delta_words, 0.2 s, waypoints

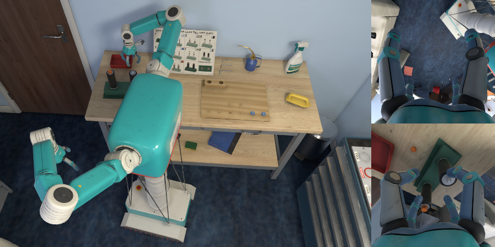R -296 1310 1359, -1 100 0, -23 0 -97, 67, tips 0 -40 123, 40 0 123, 0 40 123, -40 0 123. L -494 1159 570, 0 100 -1, 23 1 97, 126, tips 0 73 123, 73 0 123, 0 -73 123, -73 0 123. Base. Camera 1552, 2 83 56, 100 -3 0

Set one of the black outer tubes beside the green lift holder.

R right 6 down 14 near 34 tipaway 0 close 1t500500500i500500500m500500500r500500500 L right 0 B500500500
